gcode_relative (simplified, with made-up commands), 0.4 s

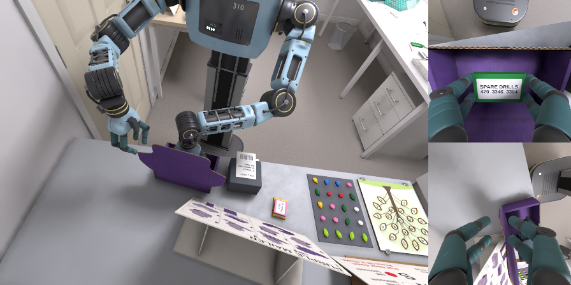R 561 -132 995, 3 17 -98, -98 19 0, 28, tips 19 -22 131, 19 22 131, -19 22 131, -19 -22 131. L 481 16 846, -1 1 -100, -7 100 1, 79, tips 18 47 131, 19 -49 132, -19 -49 131, -19 47 131. Base. Camera 880 176 1582, -58 -11 -81, -32 94 10

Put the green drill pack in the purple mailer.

T1 G91 G1 X0.5 Y0.1 Z0.3 A0.0 B0.0 C0.0 S28.3
T2 G91 G1 X0.5 Y-1.1 Z-29.3 A0.0 B0.0 C0.0 S64.6
